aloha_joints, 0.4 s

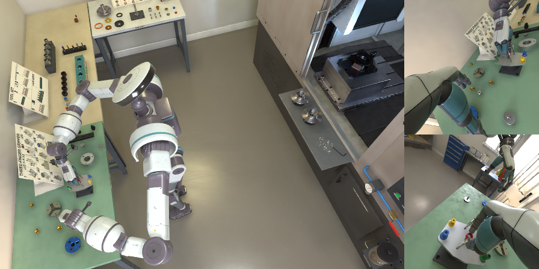R joints 68 37 -79 104 86 -57 -32, 552 30 110, -1 1 -100, -2 100 1, 5, tips 21 41 153, 24 77 155, 9 55 80. L joints 41 77 -45 122 71 -51 8, 542 328 195, 1 0 -100, -82 57 -1, 119, tips 21 14 152, 30 -130 154, 6 -130 154. Torso joints 568. Base. Camera -76 993 1805, -11 -52 -84, -96 28 -5
[0.724, 1.343, -0.783, 2.129, 1.232, -0.883, 0.141, 1.00, 0.021, 0.014, 0.152, 0.030, -0.130, 0.154, 0.006, -0.130, 0.154, 1.190, 0.647, -1.370, 1.815, 1.502, -0.987, -0.565, 0.04, 0.021, 0.041, 0.153, 0.024, 0.077, 0.155, 0.009, 0.055, 0.080, 0.568, 0.000, 0.000, 0.000]

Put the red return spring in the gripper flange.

[0.724, 1.343, -0.783, 2.129, 1.232, -0.883, 0.141, 1.00, 0.021, 0.014, 0.152, 0.030, -0.130, 0.154, 0.006, -0.130, 0.154, 1.185, 0.652, -1.372, 1.821, 1.483, -0.974, -0.556, 0.00, 0.022, 0.046, 0.152, 0.025, 0.071, 0.153, 0.009, 0.055, 0.080, 0.568, 0.000, 0.000, 0.000]
